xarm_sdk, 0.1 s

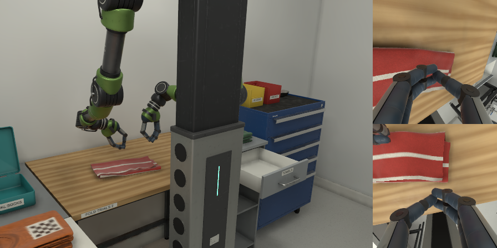R 343 -75 964, 0 0 -100, -18 -98 0, 0, tips 0 -5 143, 12 3 146, -12 4 146. L 484 -4 904, -10 -52 -85, -15 -83 53, 0, tips 0 4 143, 12 -4 146, -12 -3 146. Base. Camera -925 799 1497, 73 -63 -28, -65 -76 3
right.set_servo_cartesian([342.6, -74.7, 964.3, -179.8, 0.3, -10.3])
right.set_gripper_position(0)
right.move_thumb(0.0, -4.7, 143.3)
right.move_index(11.5, 3.1, 145.8)
right.move_middle(-11.5, 3.5, 145.8)
left.set_servo_cartesian([483.6, -4.4, 903.9, 147.8, 0.2, -10.3])
left.set_gripper_position(0)
left.move_thumb(0.0, 4.4, 143.2)
left.move_index(11.5, -4.3, 145.6)
left.move_middle(-11.5, -2.7, 145.6)
base.move(0.0, 0.0, 0.0)

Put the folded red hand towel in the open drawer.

right.set_servo_cartesian([342.9, -75.6, 962.3, -180.0, -0.3, -8.0])
right.set_gripper_position(105)
right.move_thumb(0.0, -22.2, 145.7)
right.move_index(11.5, 20.6, 148.3)
right.move_middle(-11.5, 19.5, 147.3)
left.set_servo_cartesian([482.0, 1.3, 904.0, 149.4, -1.0, -12.8])
left.set_gripper_position(108)
left.move_thumb(0.0, 21.9, 145.7)
left.move_index(11.5, -21.4, 148.1)
left.move_middle(-11.5, -20.2, 148.2)
